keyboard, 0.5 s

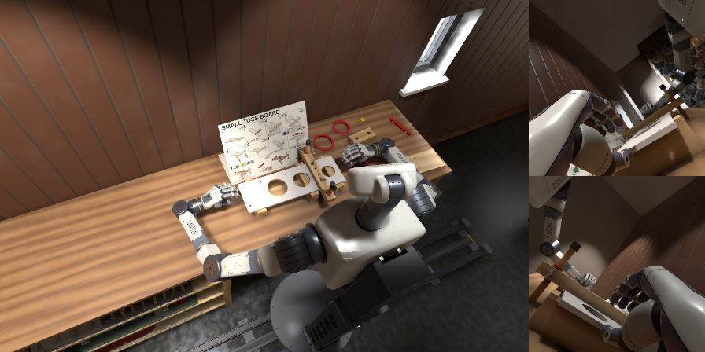R 463 1271 916, -80 52 -31, -48 -86 -19, 32, tips 15 23 125, 21 70 125, 4 70 125, -12 71 122, -28 73 109. L -53 1274 713, 83 45 33, -42 89 -16, 32, tips 15 -23 124, 21 -70 126, 4 -70 125, -13 -71 122, -27 -73 109. Base. Camera 1362, 5 84 55, 100 -6 0

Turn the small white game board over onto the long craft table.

R> a6 f9 w3 x1 L> d31 f18 w14 q1
